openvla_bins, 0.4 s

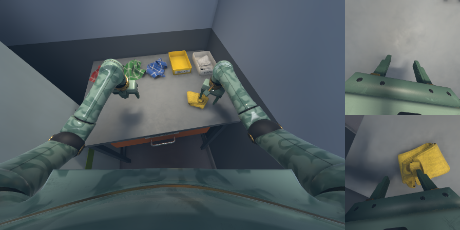R 205 -91 676, -5 48 88, -88 -43 19, 74. L -222 -102 623, -1 26 96, 100 -3 2, 60. Base. Head 0 60. Camera 1384, 0 -50 -87

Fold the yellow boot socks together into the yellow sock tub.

115 124 131 135 121 138 171 128 128 128 128 128 128 138 128 128 128 128 128
